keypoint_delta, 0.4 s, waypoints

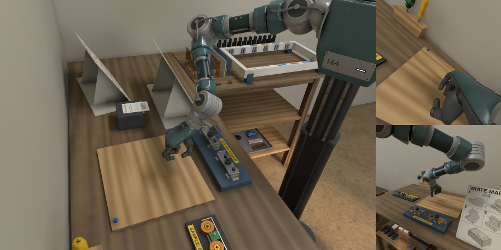R -7 662 680, 1 100 1, -93 1 -36, 12, tips 18 28 106, 18 66 108, 7 44 74, -10 40 66, -21 39 59. Base. Camera 754, 3 60 80, 100 -4 0

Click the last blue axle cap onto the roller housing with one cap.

R396487385502500501493500497t500500500i500501500m500500500r500500500l499500499 B500500500
